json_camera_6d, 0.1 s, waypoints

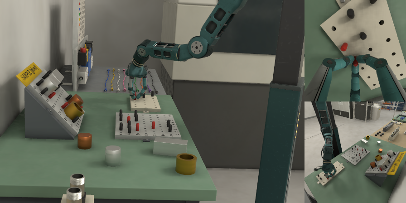R -81 -27 2001, -6 97 24, 54 24 -81, 6, tips 0 -11 152, 10 6 151, -10 6 151. Base. Camera 499, 6 -97 -24
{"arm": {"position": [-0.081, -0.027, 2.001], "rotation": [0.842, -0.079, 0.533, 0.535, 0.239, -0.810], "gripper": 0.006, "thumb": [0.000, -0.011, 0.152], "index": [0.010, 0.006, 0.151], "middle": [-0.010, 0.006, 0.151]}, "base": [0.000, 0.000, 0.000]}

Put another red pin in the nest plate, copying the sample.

{"arm": {"position": [-0.080, -0.052, 1.994], "rotation": [0.843, -0.081, 0.533, 0.535, 0.243, -0.809], "gripper": 0.017, "thumb": [0.000, 0.011, 0.137], "index": [-0.017, -0.010, 0.129], "middle": [0.018, -0.011, 0.129]}, "base": [0.000, 0.000, 0.000]}
